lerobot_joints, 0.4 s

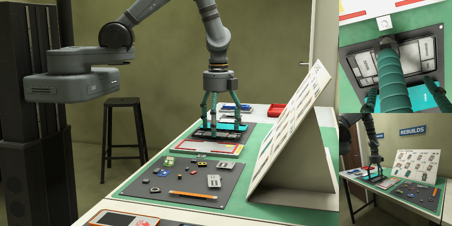R joints -24 3 41 121 -5 21 75, 506 177 21, 0 0 -100, -87 -50 0, 110. Torso joints 807. Base. Camera 781 -1026 358, -34 91 -22, 94 34 -3
{"j1.pos": -23.7, "j2.pos": 3.3, "j3.pos": 40.8, "j4.pos": 120.6, "j5.pos": -5.0, "j6.pos": 21.4, "j7.pos": 75.0, "grip.pos": 86, "t1.pos": 806.7, "forward.pos": 0.0, "left.pos": 0.0, "turn_left.pos": 0.0}

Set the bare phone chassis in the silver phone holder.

{"j1.pos": -23.8, "j2.pos": 3.3, "j3.pos": 41.2, "j4.pos": 120.6, "j5.pos": -4.8, "j6.pos": 20.9, "j7.pos": 75.1, "grip.pos": 86, "t1.pos": 806.6, "forward.pos": 0.0, "left.pos": -0.3, "turn_left.pos": 0.0}
